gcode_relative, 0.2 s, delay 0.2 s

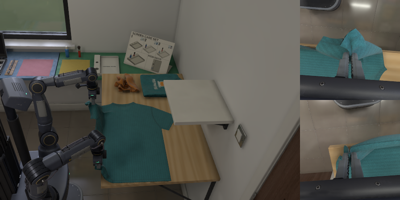R 374 -105 898, 1 0 -100, 3 100 0, 5. L 345 348 964, 0 0 -100, 2 100 0, 5. Base. Camera 406 -1041 2172, 17 75 -64, 99 -15 9

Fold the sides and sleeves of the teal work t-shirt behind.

T1 G91 G1 X10.3 Y-0.7 Z1.8 A0.4 B2.4 C0.0 S6.2
T2 G91 G1 X21.5 Y-0.2 Z5.0 A-0.4 B2.1 C0.0 S6.8
